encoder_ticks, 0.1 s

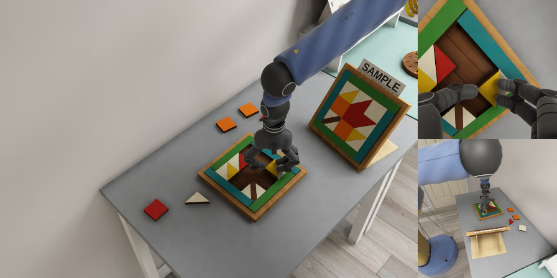R joints 108 33 -126 114 -61 4 -58, 678 -171 37, -1 0 -100, -70 -71 1, 30, tips 0 -27 158, 15 25 160, -15 25 160. Torso joints 715. Base. Camera 203 461 1045, 52 -43 -74, -68 -73 -6
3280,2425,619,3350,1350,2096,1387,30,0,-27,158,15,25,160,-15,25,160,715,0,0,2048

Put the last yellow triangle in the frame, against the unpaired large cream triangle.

3274,2424,618,3348,1352,2091,1387,15,0,-23,157,15,22,159,-15,22,159,715,0,0,2048
